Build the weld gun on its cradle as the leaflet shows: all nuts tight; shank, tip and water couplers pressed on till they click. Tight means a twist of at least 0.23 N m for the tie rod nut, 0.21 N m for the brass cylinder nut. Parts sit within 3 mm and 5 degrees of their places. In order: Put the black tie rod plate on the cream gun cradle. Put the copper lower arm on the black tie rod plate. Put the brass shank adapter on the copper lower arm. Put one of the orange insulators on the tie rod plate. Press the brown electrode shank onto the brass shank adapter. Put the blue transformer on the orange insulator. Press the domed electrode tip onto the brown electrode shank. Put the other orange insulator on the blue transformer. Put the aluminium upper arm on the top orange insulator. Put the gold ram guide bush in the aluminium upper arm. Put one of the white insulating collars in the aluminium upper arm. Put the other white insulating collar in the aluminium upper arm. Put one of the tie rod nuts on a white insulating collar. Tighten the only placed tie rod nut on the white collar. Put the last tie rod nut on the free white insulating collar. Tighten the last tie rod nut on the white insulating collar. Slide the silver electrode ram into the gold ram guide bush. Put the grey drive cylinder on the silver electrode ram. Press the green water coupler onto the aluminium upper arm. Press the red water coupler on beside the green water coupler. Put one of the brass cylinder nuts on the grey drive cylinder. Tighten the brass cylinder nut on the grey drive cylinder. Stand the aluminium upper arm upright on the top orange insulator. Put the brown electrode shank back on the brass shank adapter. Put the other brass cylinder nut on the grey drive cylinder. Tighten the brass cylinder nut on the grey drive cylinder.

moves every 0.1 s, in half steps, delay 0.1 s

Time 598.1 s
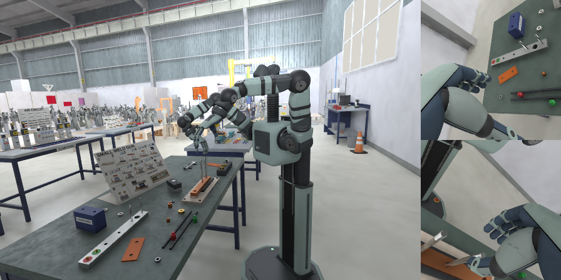C511 R483574552502600504582500443039t513513604i518565605m503565606r490566602e510503602 L496545465501600500593499538081t513510603i518411604m503411605r489410602e590489474

R498492573499560502500e553466563
R493500575498564504500e553474559
R487510574500564504500e549482553
R481516571501564503500
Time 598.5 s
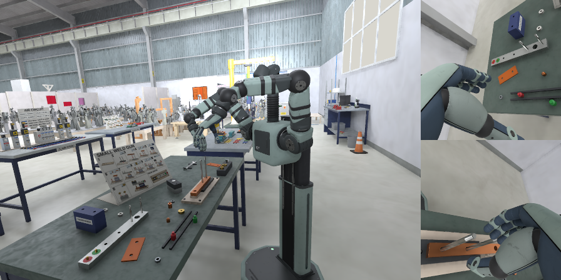C511 R482573568502600502547501412039t513513604i518565605m503565606r490566602e522495617 L495545465501600500593499538081t513510603i518411604m503411605r489410602e590489474

R474520568501564503500
R466524566501564503500
R462524561499562502500
R460522556498558504500
